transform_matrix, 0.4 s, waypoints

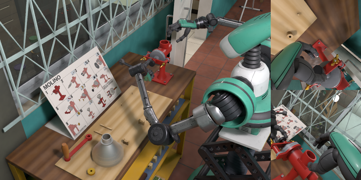R 517 -178 284, 46 39 -80, 61 52 60, 50, tips 15 15 124, 24 79 125, 6 80 125, -10 40 66, -21 39 59. L 553 -2 171, 12 -99 0, -16 -2 99, 57, tips 20 -8 124, 24 -79 126, 7 -79 125, -10 -40 66, -21 -39 60. Base. Camera -166 1081 1024, 47 -63 -62, -80 -60 0
right matrix: -0.648 0.606 0.461 0.517 0.762 0.517 0.390 -0.178 -0.002 0.604 -0.797 0.284; gripper: 0.050; thumb: 0.015 0.015 0.124; index: 0.024 0.079 0.125; middle: 0.006 0.080 0.125; ring: -0.010 0.040 0.066; little: -0.021 0.039 0.059
left matrix: 0.978 -0.165 0.125 0.553 0.123 -0.022 -0.992 -0.002 0.166 0.986 -0.001 0.171; gripper: 0.057; thumb: 0.020 -0.008 0.124; index: 0.024 -0.079 0.126; middle: 0.007 -0.079 0.125; ring: -0.010 -0.040 0.066; little: -0.021 -0.039 0.060
base: 0.000 0.000 0.000

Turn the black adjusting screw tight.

right thumb: 0.015 0.014 0.124; index: 0.024 0.080 0.126
left matrix: 0.979 -0.167 0.121 0.537 0.118 -0.026 -0.993 -0.004 0.169 0.986 -0.006 0.161; gripper: 0.042; thumb: 0.010 -0.016 0.123; little: -0.021 -0.039 0.059
base: 0.000 0.000 0.001
